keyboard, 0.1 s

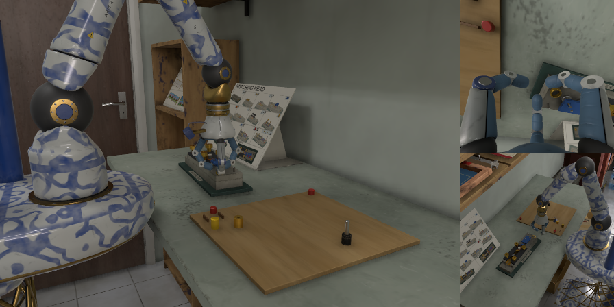R -34 275 922, -1 100 4, -19 -4 98, 30, tips 0 -23 132, 20 12 132, -20 12 131. Base. Camera 351, 0 24 97, 100 1 0

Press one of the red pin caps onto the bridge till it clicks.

> a3 f4 s22 e3 x3 thumb 0 -1 -1 index -1 0 -2 middle 0 0 -2
